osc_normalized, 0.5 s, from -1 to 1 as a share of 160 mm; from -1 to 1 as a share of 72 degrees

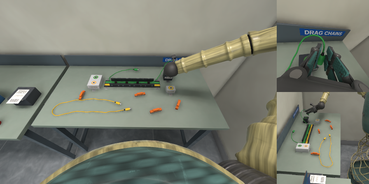R 781 -380 127, 71 -48 -52, -56 -83 0, 18. Base. Head -8 50. Camera 127 -12 664, 64 -9 -76, -14 -99 0

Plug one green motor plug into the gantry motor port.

[0.086, 0.198, 0.010, -0.201, -0.227, -0.160, 1.00, 0.000, 0.000, 0.000, 0.000, 0.000]
